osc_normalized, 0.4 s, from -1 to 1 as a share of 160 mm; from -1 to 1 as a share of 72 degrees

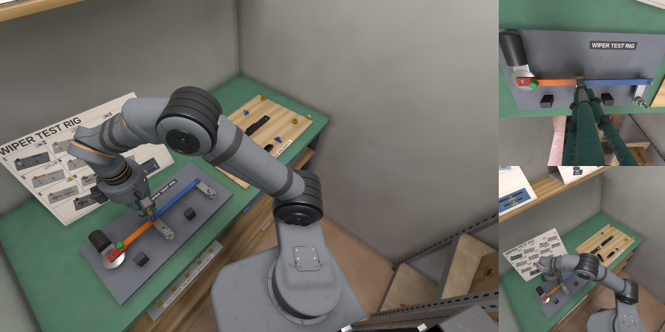R 408 328 101, 1 0 -100, 96 -28 1, 16. Camera 10 143 731, 57 -21 -79, -35 -94 0

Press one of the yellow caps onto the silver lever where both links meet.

[-0.003, 0.007, -0.122, 0.000, 0.000, 0.000, 1.00]
